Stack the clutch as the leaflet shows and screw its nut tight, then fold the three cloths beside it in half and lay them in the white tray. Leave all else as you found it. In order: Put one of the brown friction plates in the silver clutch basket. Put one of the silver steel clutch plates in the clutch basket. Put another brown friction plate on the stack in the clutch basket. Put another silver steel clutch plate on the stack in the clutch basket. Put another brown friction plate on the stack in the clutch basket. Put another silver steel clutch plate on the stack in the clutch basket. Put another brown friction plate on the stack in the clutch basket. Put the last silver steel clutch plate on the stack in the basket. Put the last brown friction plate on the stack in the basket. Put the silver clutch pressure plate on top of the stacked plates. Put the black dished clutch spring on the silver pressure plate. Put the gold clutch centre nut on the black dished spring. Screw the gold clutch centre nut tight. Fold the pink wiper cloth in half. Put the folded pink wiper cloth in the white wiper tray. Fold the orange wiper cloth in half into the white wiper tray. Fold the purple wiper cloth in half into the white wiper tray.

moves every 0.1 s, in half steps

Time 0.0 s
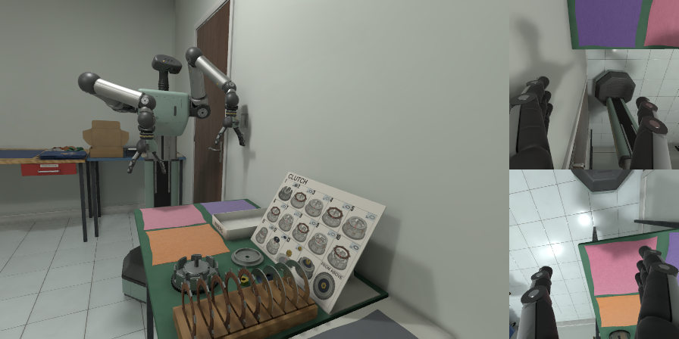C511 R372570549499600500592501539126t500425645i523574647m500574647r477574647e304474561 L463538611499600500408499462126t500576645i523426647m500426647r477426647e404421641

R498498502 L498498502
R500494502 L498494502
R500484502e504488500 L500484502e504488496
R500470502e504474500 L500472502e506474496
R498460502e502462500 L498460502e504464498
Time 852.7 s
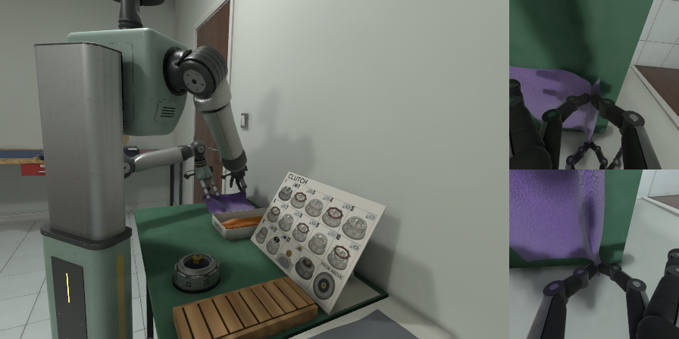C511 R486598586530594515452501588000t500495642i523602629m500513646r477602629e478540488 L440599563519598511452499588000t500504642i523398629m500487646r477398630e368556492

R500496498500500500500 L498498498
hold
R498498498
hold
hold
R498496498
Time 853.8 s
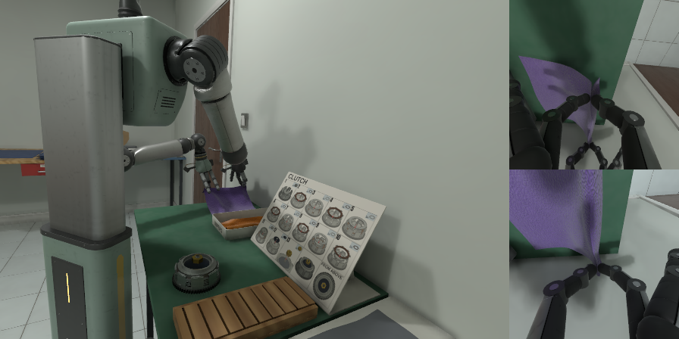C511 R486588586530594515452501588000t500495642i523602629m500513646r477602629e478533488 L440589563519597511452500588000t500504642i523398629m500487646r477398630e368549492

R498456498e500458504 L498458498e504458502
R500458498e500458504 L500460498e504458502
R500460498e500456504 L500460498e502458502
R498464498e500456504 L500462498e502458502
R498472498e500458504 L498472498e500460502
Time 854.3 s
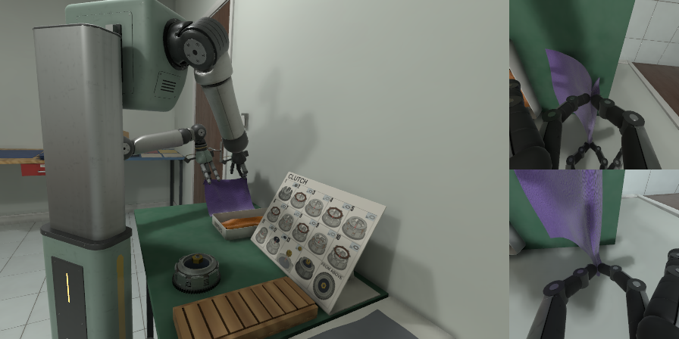C511 R486578586530594515452501588000t500495642i523602629m500513646r477602629e478522488 L440578563519597511452500588000t500504642i523398629m500487646r477398630e368538492

hold
hold
hold
hold
hold
hold
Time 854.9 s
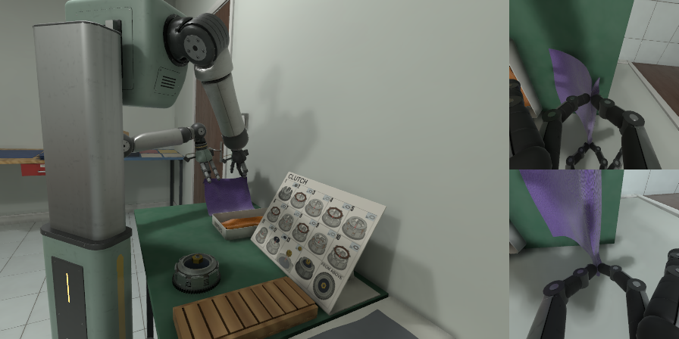C511 R486577586530594515452501588000t500495642i523602629m500513646r477602629e478519488 L440578563519598511452500588000t500504642i523398629m500487646r477398630e368535492

hold
hold
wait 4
R498492496 L500494496500500498500
R498488494 L500488492502498496500
R498482492500498498500 L497482488502498494500
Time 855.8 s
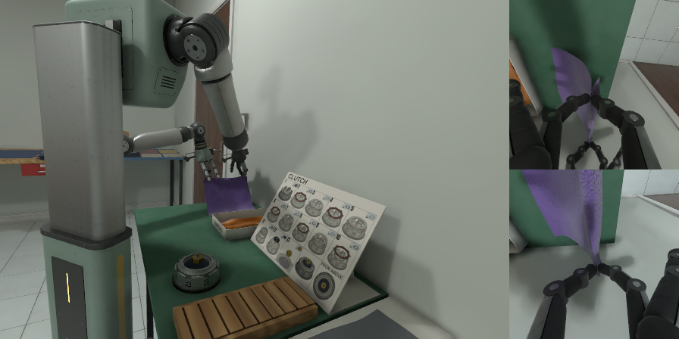C511 R486576586530594515452501588000t500495642i523602629m500513646r477602629e478520487 L440577562521597512451500587000t500504642i523398629m500487646r477398630e368535491

R498478490 L497478486502498494500
R498498498500500500500 L498498498500500500500
hold
hold
hold
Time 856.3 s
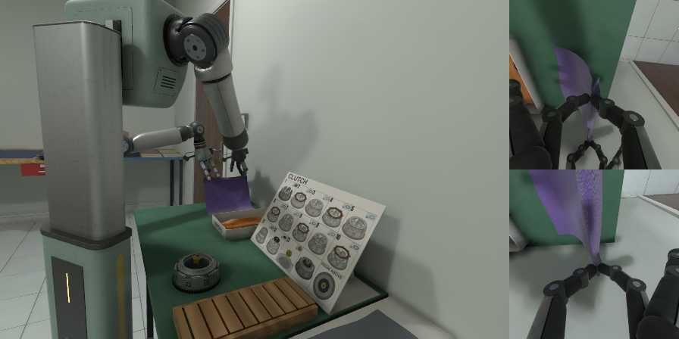C511 R485576586530594515451501587000t500495642i523602629m500513646r477602629e478520487 L440576562522597512451500587000t500504642i523398629m500487646r477398630e368536490

hold
hold
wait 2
R500498498
hold
R498494496 L500494496
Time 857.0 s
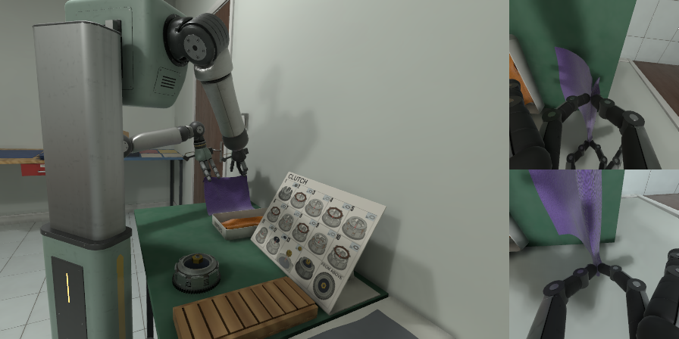C511 R486575585530594515451501587000t500495642i523602629m500513646r477602629e478520487 L440576562522597512451500587000t500504642i523398629m500487646r477398630e368536490

R498490494 L500490492502500500500
R498484492502498498500 L499486488504498500500
R498480490 L499482486504498502500
R498476490500498498500 L499478484504498502500
R499472488500496498500 L499472482506496502500
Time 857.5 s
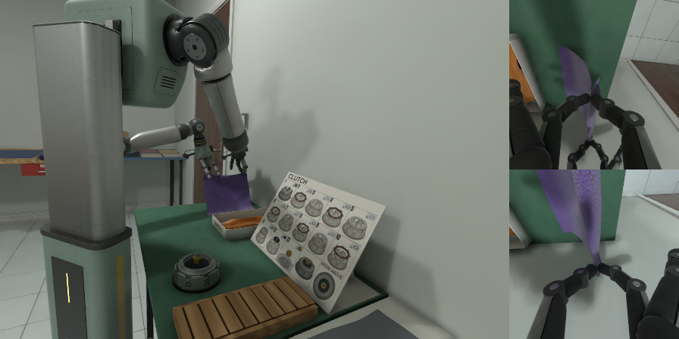C511 R485571584531594516450501587000t500495642i523602629m500513646r477602629e478521485 L441572559521597515450497587000t500504642i523398629m500487646r477398630e365536490

R497470486500496498500 L499472480506496500500
R495470486500496498500 L497472480506496500500
R493468486502496498500 L499470478504496500500
R495470486502496496500 L499470480502496500500
R495472486500496496500 L499472480502496498500
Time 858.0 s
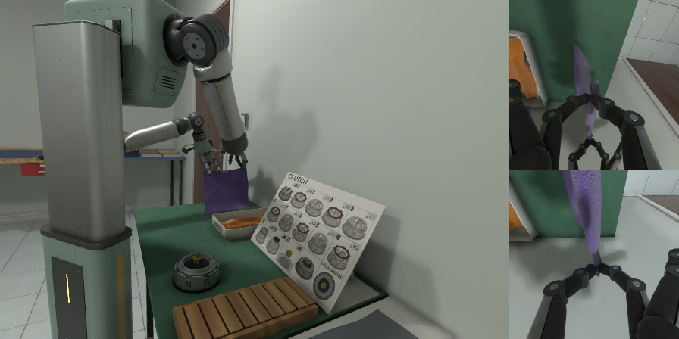C511 R484563580532593519447502585000t500495642i523602629m500513646r477602629e478523482 L441564554520596520447493584000t500504642i523398629m500487646r477398630e361537491

R495472486500496498500 L499472482502496498500
R493470486500496498500 L497472480502496498500
R493470486500494496500 L497470480502494498500
R493472484500494496500 L497472478500494498500
R493472484500496496500 L497472480500494498500
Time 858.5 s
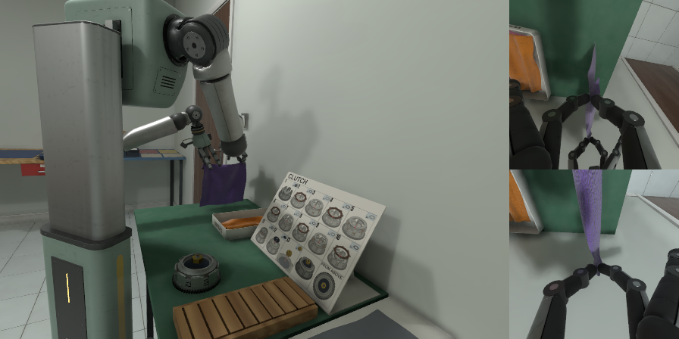C511 R483556577534592520443503582000t500495642i523602629m500513646r477602629e477525480 L440557549521595523443493582000t500504642i523398629m500487646r477398630e359537491

R491472486500494496500 L497472478502494498500
R491472486500494496500 L497472478502494498500
R491472486500494496500 L497472480502494498500
R491470486498494496500 L497472480500494498500
R491472486498494496500 L497472480500494498500
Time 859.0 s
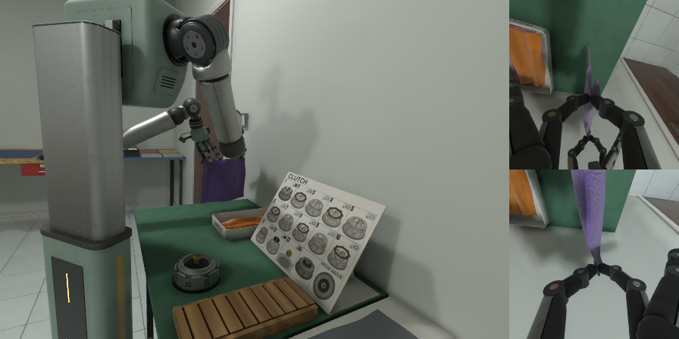C511 R481548573536591522438506578000t500495642i523602629m500513646r477602629e475526479 L440549544521594525438493578000t500504642i523398629m500487646r477398630e358537492

R491472486498494496500 L497472478500494498500
R491474488500494496500 L497476480500496498500
R492478490500494496500 L497480484500496498500
R494484492 L499484486500496498500
R496488496500498498500 L498488490
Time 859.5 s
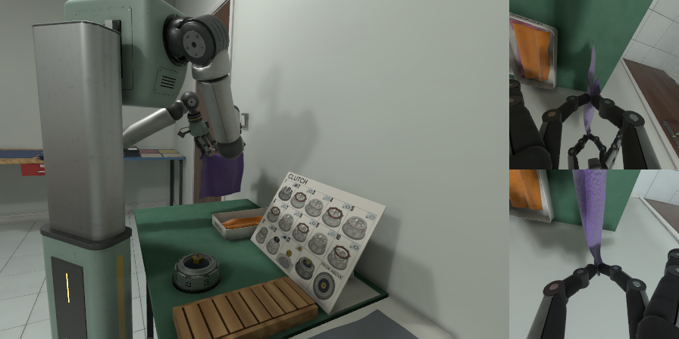C511 R479542571538590523434508575000t500495642i523602629m500513646r477602629e474526478 L440543539522594526434495575000t500504642i523398629m500487646r477398630e358537492

R498492498 L498494494500498500500
hold
hold
hold
hold
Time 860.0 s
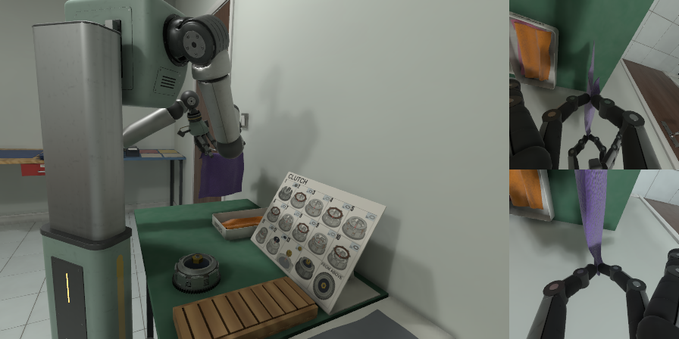C511 R479542571538589523434509575000t500495642i523602629m500513646r477602629e474526478 L440543539522594526434495575000t500504642i523398629m500487646r477398630e358537493

hold
hold
hold
hold
hold
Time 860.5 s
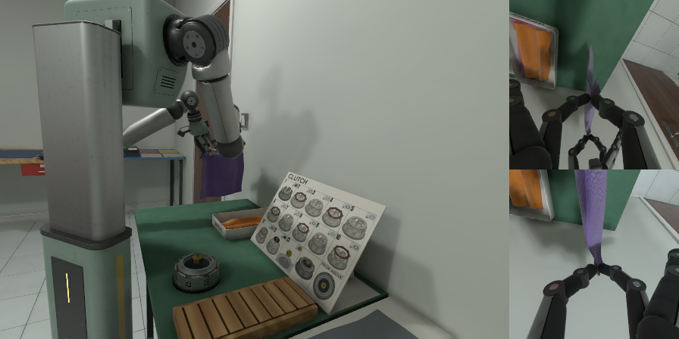C511 R479542571538589523434509575000t500495642i523602629m500513646r477602629e474526479 L440543539522594526434495575000t500504642i523398629m500487646r477398630e358537493

hold
hold
hold
hold
hold
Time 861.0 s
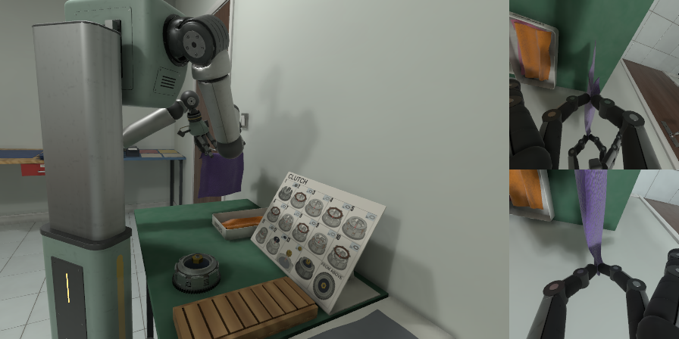C511 R479542571538589523434509575000t500495642i523602629m500513646r477602629e474526478 L440543539522594526434495575000t500504642i523398629m500487646r477398630e358537493

hold
hold
hold
hold
hold
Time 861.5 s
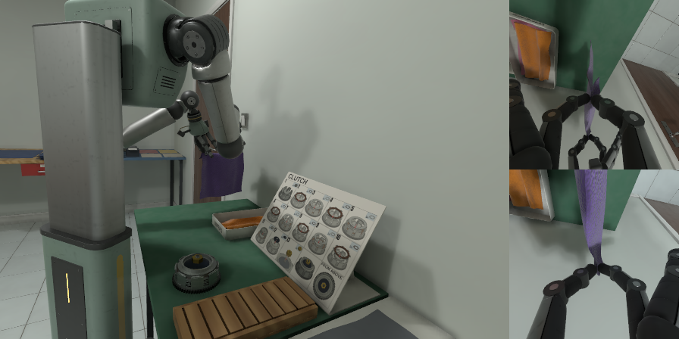C511 R479542571538589523434509575000t500495642i523602629m500513646r477602629e474526478 L440543539522594526434495575000t500504642i523398629m500487646r477398630e358537493

B499498494
B495493480
B490487463
B485481449
L507496488 B483478441
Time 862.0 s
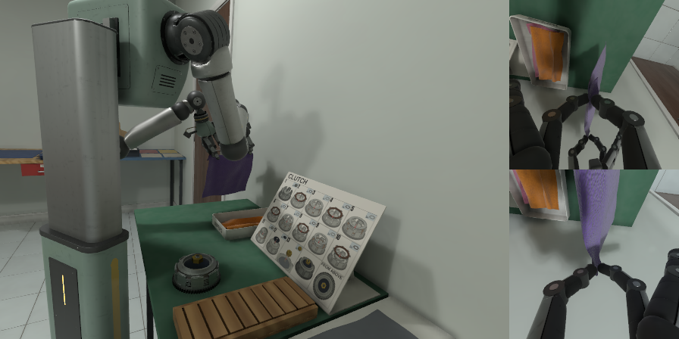C511 R495542557541589519442509581000t500495642i523602629m500513646r477602629e481526465 L452543529525594524441495581000t500504642i523398629m500487646r477398630e367537491

B483478440
B485481447
B488486458
B493492475
hold
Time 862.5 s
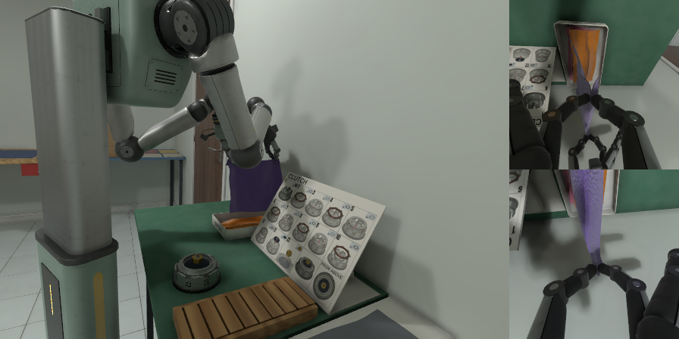C511 R520542526543590512457508590000t500495642i523602629m500513646r477602629e489526439 L473542506528594520457494590000t500504642i523398629m500487646r477398630e382537485

hold
hold
hold
hold
L500496492500500500500
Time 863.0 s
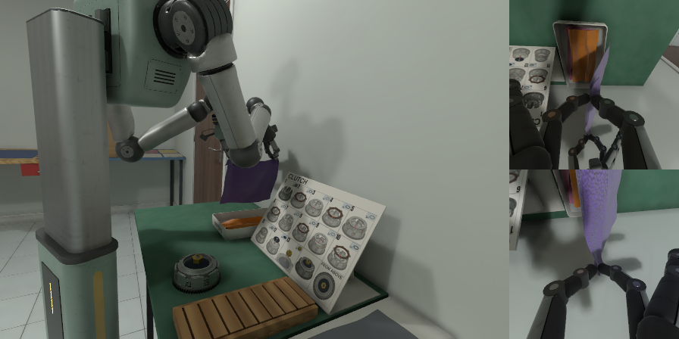C511 R520542527543589512457509590000t500495642i523602629m500513646r477602629e489526439 L473543507528594519457495590000t500504642i523398629m500487646r477398630e382537485

L498498496
hold
hold
hold
hold
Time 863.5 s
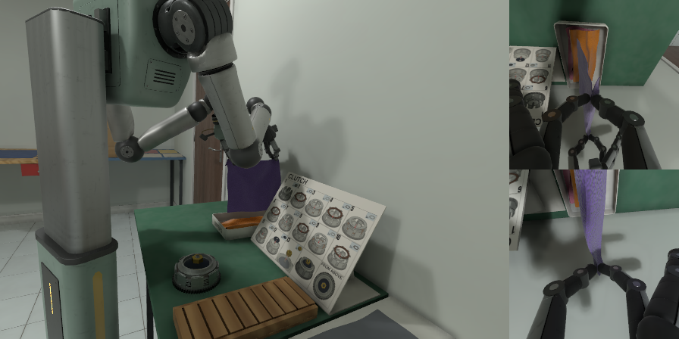C511 R520542527543589512457509590000t500495642i523602629m500513646r477602629e489526439 L473543507528594519457495590000t500504642i523398629m500487646r477398630e382537484

hold
hold
hold
hold
hold
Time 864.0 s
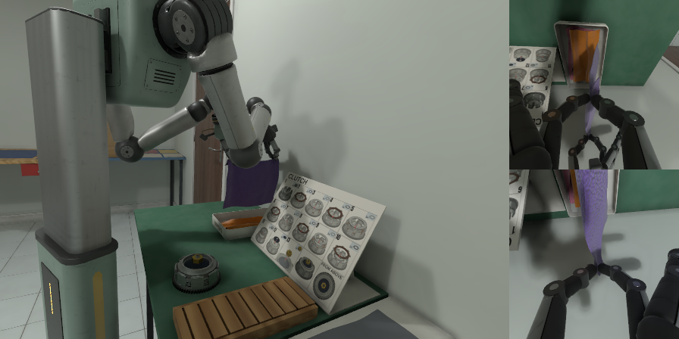C511 R520542527543589512457509590000t500495642i523602629m500513646r477602629e489526439 L473543507528594519457495590000t500504642i523398629m500487646r477398630e382537484

hold
hold
hold
hold
hold
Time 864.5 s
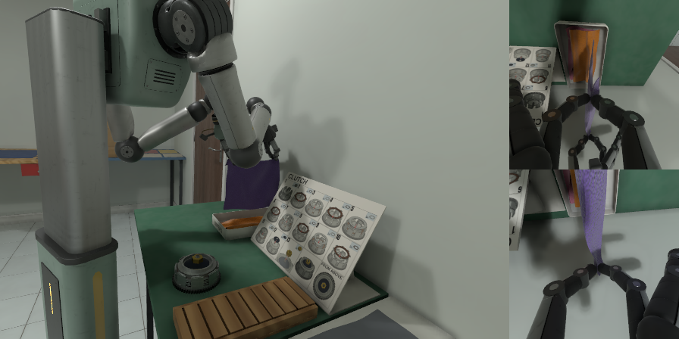C511 R520542527543589512457509590000t500495642i523602629m500513646r477602629e489526439 L473543507528594519457495590000t500504642i523398629m500487646r477398630e382537484

hold
hold
hold
hold
hold
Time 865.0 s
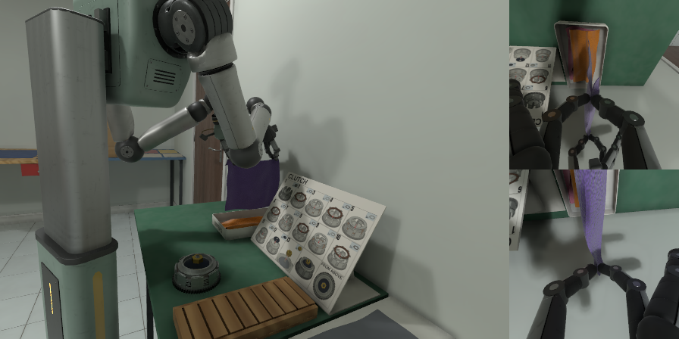C511 R520542527543589512457509590000t500495642i523602629m500513646r477602629e489526439 L473543507528594519457495590000t500504642i523398629m500487646r477398630e382537484

hold
hold
hold
hold
hold
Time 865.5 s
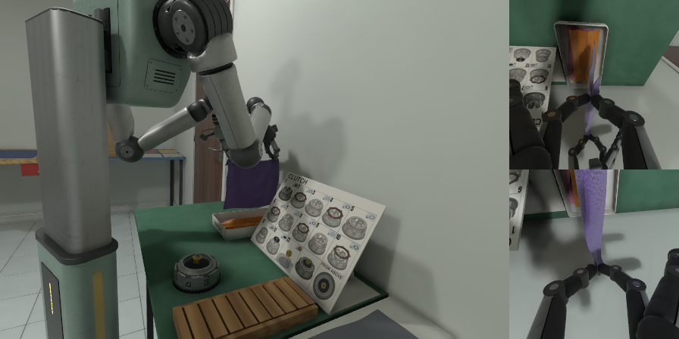C511 R520542527543589512457509590000t500495642i523602629m500513646r477602629e489526439 L473543507528594519457495590000t500504642i523398629m500487646r477398630e382537484

hold
hold
hold
hold
hold
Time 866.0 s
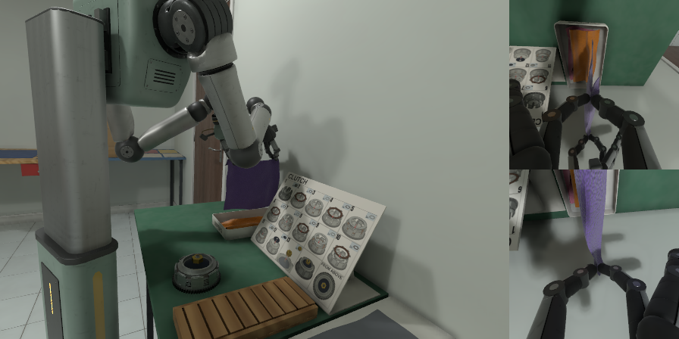C511 R520542527543589512457509590000t500495642i523602629m500513646r477602629e489526439 L473543507528594519457495590000t500504642i523398629m500487646r477398630e382537484

hold
hold
hold
hold
hold
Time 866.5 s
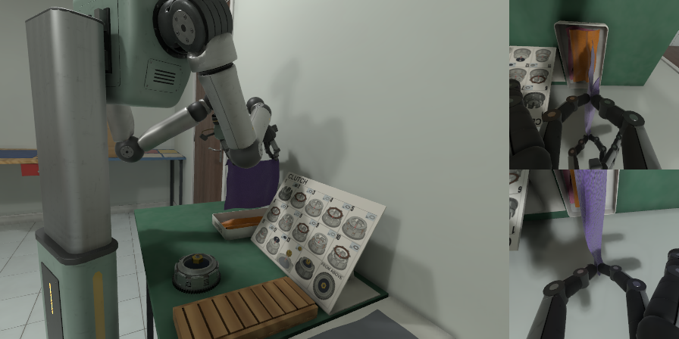C511 R520542527543589512457509590000t500495642i523602629m500513646r477602629e489526439 L473543507528594519457495590000t500504642i523398629m500487646r477398630e382537484

hold
hold
hold
hold
hold
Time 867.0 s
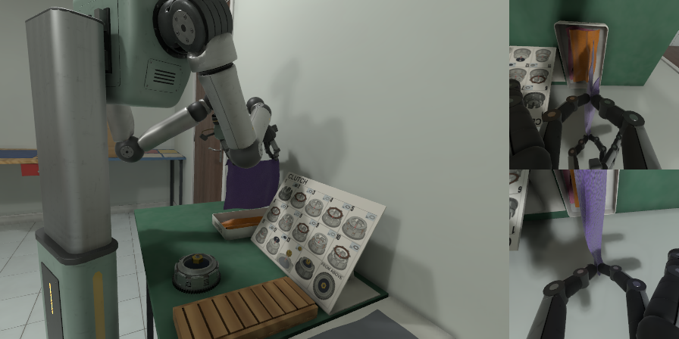C511 R520542527543589512457509590000t500495642i523602629m500513646r477602629e489526439 L473543507528594519457495590000t500504642i523398629m500487646r477398630e382537484

hold
hold
hold
hold
hold
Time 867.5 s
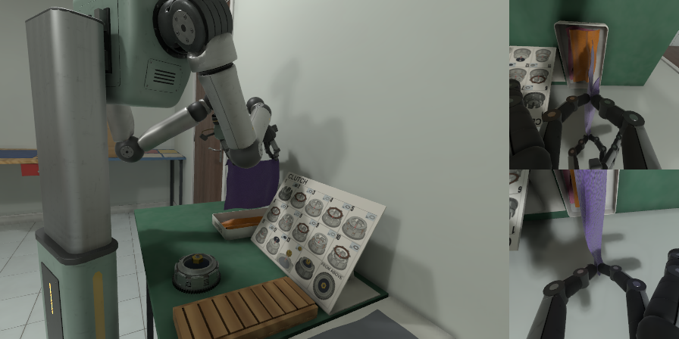C511 R520542527543589512457509590000t500495642i523602629m500513646r477602629e489526439 L473543507528594519457495590000t500504642i523398629m500487646r477398630e382537484

hold
hold
hold
R496500500 L496500500
R492502500500500502500 L492502500498500500500
R488504503498500504500 L488506503
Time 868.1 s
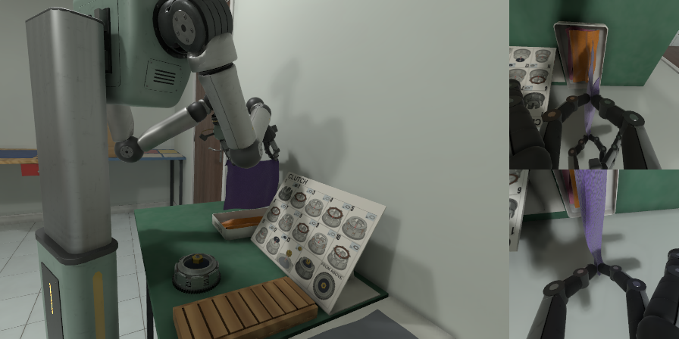C511 R519542527542590512457508590000t500495642i523602629m500513646r477602629e489526440 L472543507528594518457495590000t500504642i523398629m500487646r477398630e382537484

R484506505496500504500 L484508503498500500500
R482508507 L482510505496498498500
R480512507498500502500 L482512507
R482514507496500504500 L482514507498498500500
R484514507496500504500 L484514505496500500500
